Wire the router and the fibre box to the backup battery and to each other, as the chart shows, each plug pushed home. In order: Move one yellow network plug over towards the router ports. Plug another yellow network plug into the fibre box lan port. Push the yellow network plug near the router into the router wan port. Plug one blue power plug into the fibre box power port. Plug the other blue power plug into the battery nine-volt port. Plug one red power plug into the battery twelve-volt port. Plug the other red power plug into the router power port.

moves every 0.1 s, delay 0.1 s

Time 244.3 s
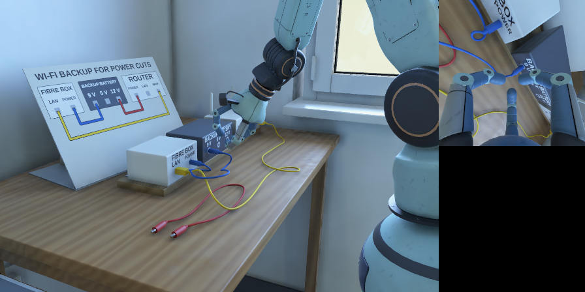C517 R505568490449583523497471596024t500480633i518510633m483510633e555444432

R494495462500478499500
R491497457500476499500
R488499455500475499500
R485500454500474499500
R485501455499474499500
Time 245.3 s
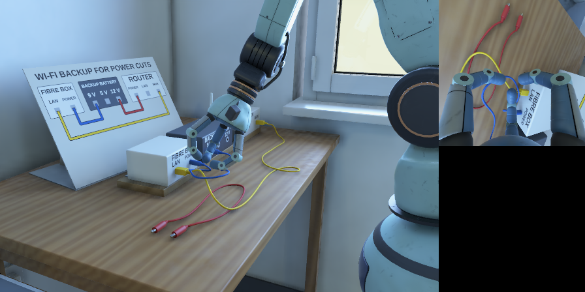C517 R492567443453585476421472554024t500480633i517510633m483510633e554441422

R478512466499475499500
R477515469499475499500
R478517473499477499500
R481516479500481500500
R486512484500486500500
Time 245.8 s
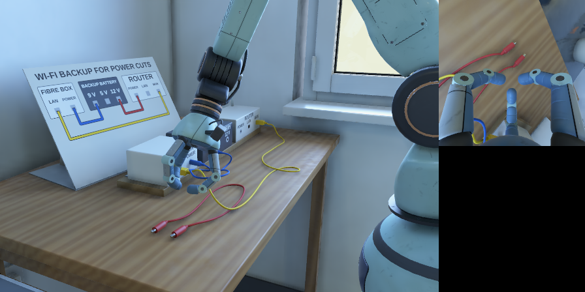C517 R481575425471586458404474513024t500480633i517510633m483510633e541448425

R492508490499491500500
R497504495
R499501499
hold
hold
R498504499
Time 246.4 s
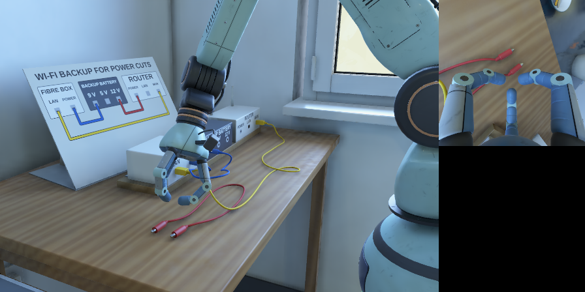C517 R478578421476585454403474502024t500480633i517510633m483510633e534452426

R497509497
R496515495
R494519494501501500500
R494519493
R496516493500501500500
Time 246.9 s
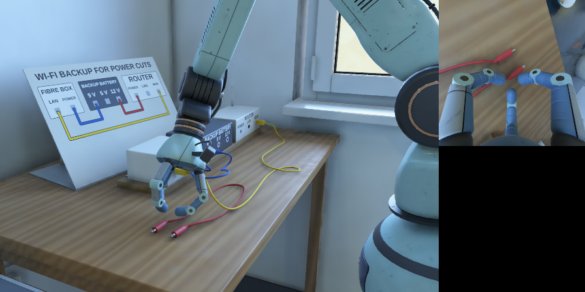C517 R476584419476586454403474503024t500480633i517510633m483510633e530455427

R498511495
R498508497
R498508497t500504501i496497500m503497501
R498508497
Ri496497500m503497501
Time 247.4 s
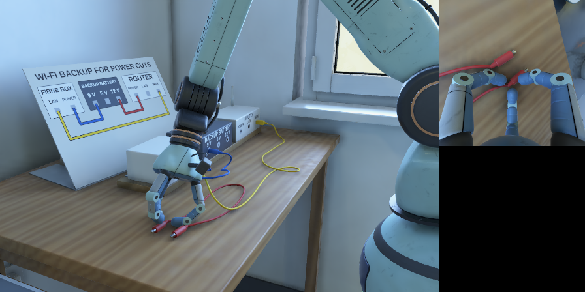C517 R475587418476586455403475504022t500481631i517510633m485510632e527458427

Rt500503501i495498500m503497500
Rt500503501m503497500
Rt500504501i500500501m503497500
Rt500504501m503497501
Rt500504500m499500500
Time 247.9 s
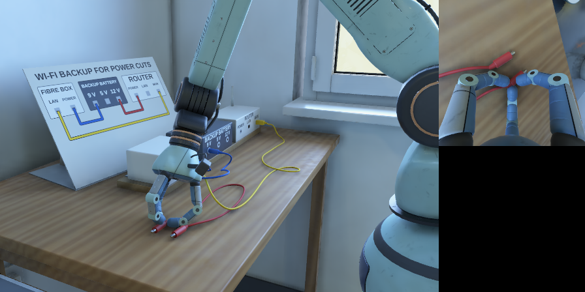C517 R475588417476586455403475504012t500487632i515508632m490507632e527458427

Rt500504500i500501501
Rt500502498i496498498m504496497
Rt500502498i495497498
R498507499
R499508498i496498499
hold
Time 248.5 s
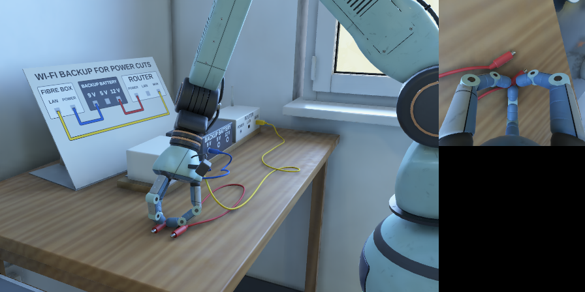C517 R475588417475586455403474504010t500490632i514508630m491507632e527458427

hold
hold
R499504499
R499500499
R501492502499501501500
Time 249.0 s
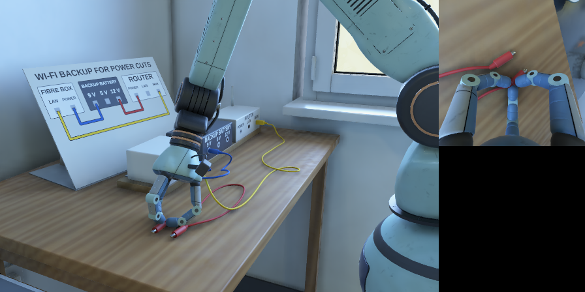C517 R475588417475586455403475504009t500490632i513507630m491507632e527458427

R505482507499504501500t500503498m505495496
R512474515499508500500t500504498i497498499m506495496
R517471523500511500500t500505497i497498499m506495495
R522471530500515500500i496498498m507494494
R526474535500518499500t500507496i496498498m508494494
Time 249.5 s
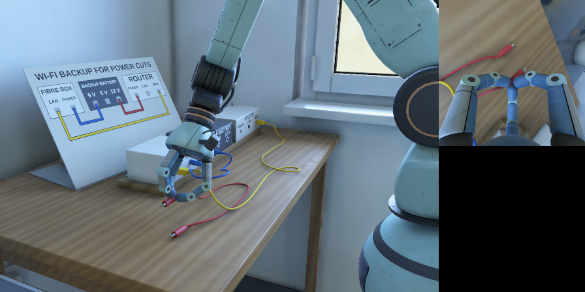C517 R480576425468585459405474518006t500490632i510506629m492506632e537450426

R528478539500519498500i496498498m509493493
R529482541500521498500t500507495i496498498
R530487543500521498500t500508495i496498499m510491492
R530492544500521498500i496498498m511491491
R529496544500521499500t500509494i495498497
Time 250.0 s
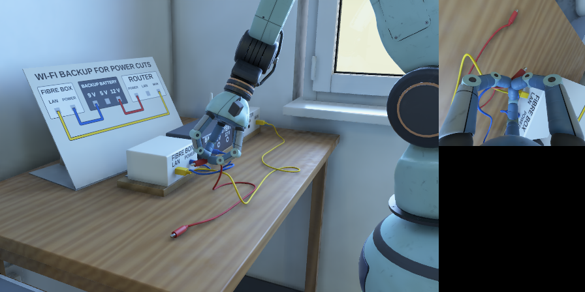C517 R496566448457586472418476552002t500491632i507504628m493507633e552442424

R529499544501521500500t500510493i495497496m512490489
R529501546501521501500i494497496m513489489
R527503546501521501500t500511493i493496496m514489488
R526504548502522500500
R524504548502522500500t500512491i492495494m515488486
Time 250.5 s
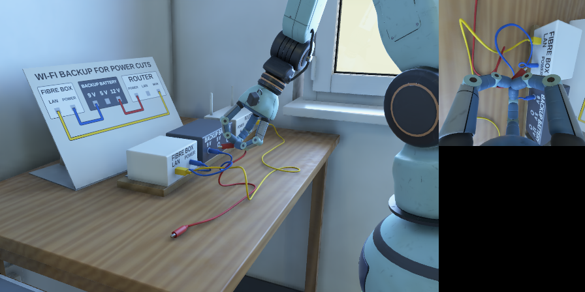C517 R511565473448585492446475580001t500492633i506503628m493507633e558441429

R522504548501521500500t500513490i491495493m516487485
R520505550501521500500i490495492m517486484
R516507551501522500500
R512511549501522500500t500514489i489494491m518486482
R508515545501520501500t500515488m519485481
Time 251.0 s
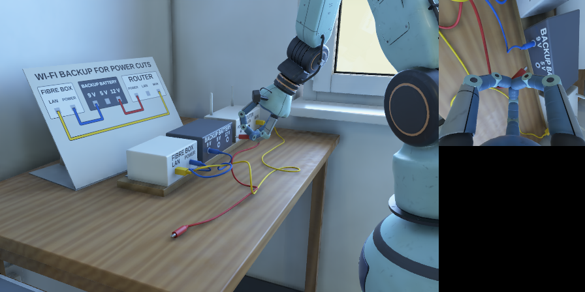C517 R522568501449585513482474595001t500492633i506503629m493507634e560445439

R503518539501516501500i488493490
R498517530501512500500t500516488i487493489m520485480
R495515521501508500500t500516487i486492488m520484479
R493510512501504500500t500517487m521484478
R493504505t500515488i487492489m520484480
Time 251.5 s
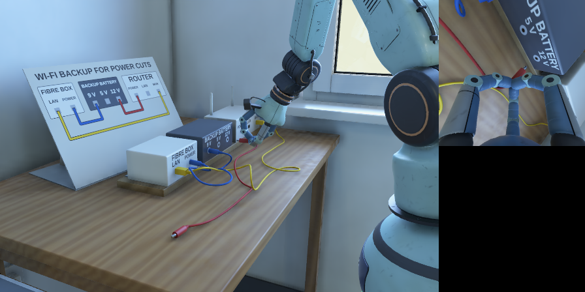C517 R522577518453584525504473596000t500493633i506503629m494508634e558453451

R495501501t500513490i490494492m517486484
hold
Rt500513490
hold
hold
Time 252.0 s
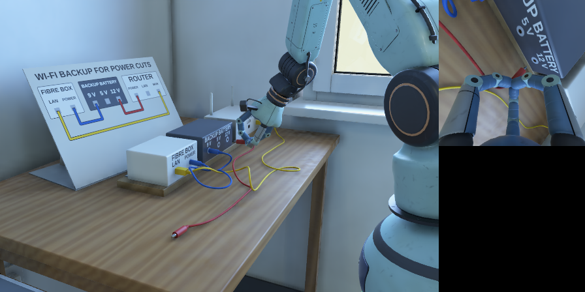C517 R521577519453584526505473596000t500493633i506503629m494508634e557454453

R498500502500502501500
R496499503501503502500
R493499503501503502500
R492500504501503502500
R492500504501503502500
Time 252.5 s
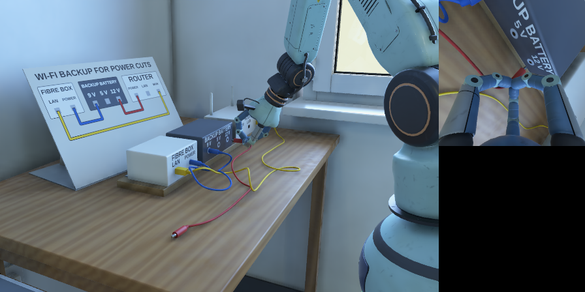C517 R518577520452583529509472596000t500493633i506503629m494508634e556454453

R494500503
R495500502
R496500502
R497499502t500514489i489494490m518486482
R497500502t500516488i487493489m519485480
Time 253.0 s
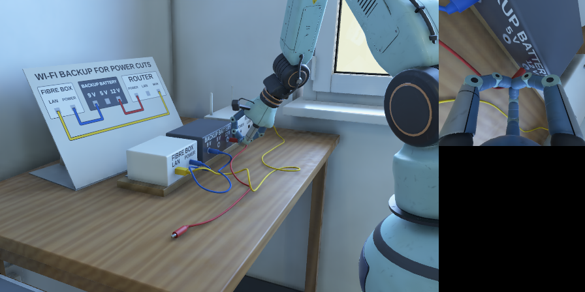C517 R516577522451582530511472595000t500493633i506503629m494508634e555455453

R497500502t500517486i485492486m521484477
Rt500518486i484491486m522483476
hold
hold
R491500505
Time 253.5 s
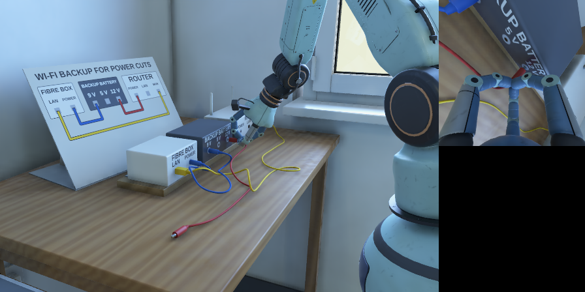C517 R515577522451582530511472595000t500493633i506503630m494508635e554455453

R486501507
R489500505
R496499502
R498500502
hold
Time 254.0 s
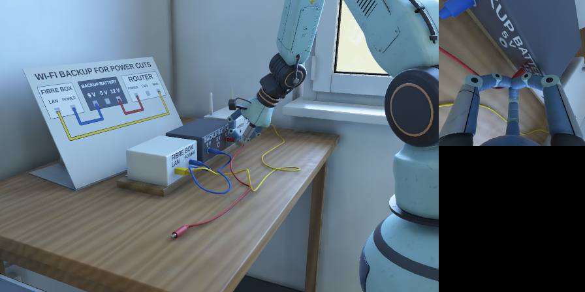C517 R514577522451582530511472595000t500492633i506503630m494507635e554456453

hold
R499500501
R501500500
R502500500t500518485i484491485
Rt500517487i486492487m521484478
Rt500517486i485491486m522483476
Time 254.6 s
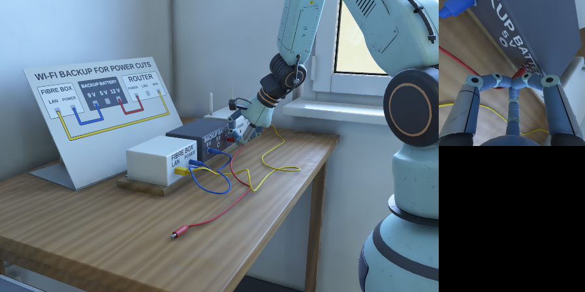C517 R514577522451582530511472595000t500493634i506503630m494508635e554456453

Rt500518485i484491485m522483475
hold
R500500500t500514489i488493490m518486482
R499500501t500504495i496498498m507493492
Rt500497499i502501502m498498497
R499500501t500497499i503502503m497498498
R499500500t500498499m497498498
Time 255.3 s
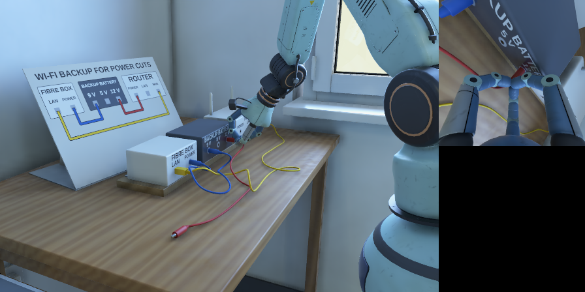C517 R514577523451582530511472595002t500490634i506503630m493507634e554456453

Rt500496498i506504503m495499498
Ri507505503
Rt500497499i507505503m497499498
R500501500t500499500i506504503m499500500
Rt500498501i503502501m499502501
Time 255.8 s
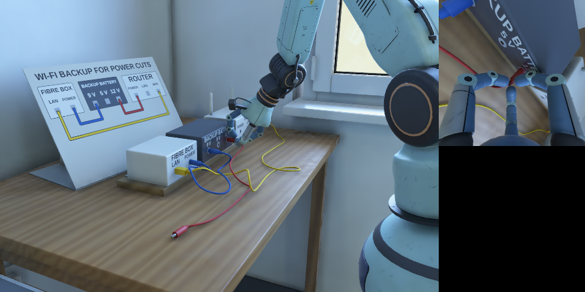C517 R514577523451582530511472595012t500486632i512507633m488506631e554456453

R500500500t500499501
R501499500t500497501i504502500m497503501
R501496499
R502493498t500496500i506503500m497502500
R505489497
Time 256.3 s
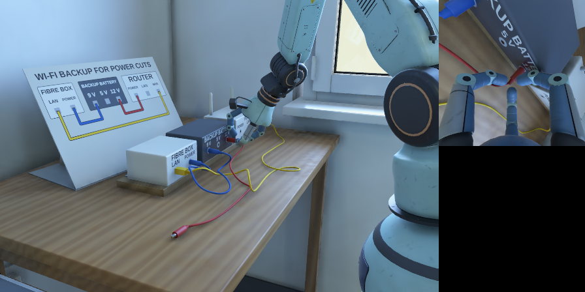C517 R514576522451582530511471595019t500483633i515509633m485509633e554455453

R508485496m498501500
R508485495i499500500
R506488496i498499500
R503493498
hold
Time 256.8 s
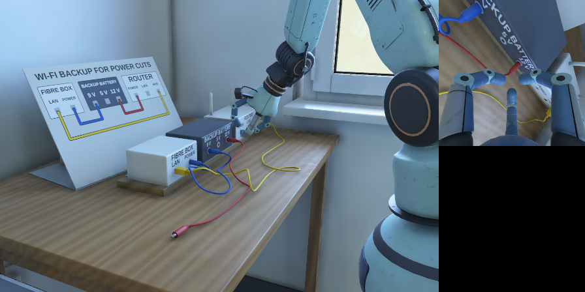C517 R517569520451582530511471595024t500480633i518511633m483510633e557451448

hold
R501499493500497500500
R501497484500494500500
R499496472500489499500
R496496461500485498500
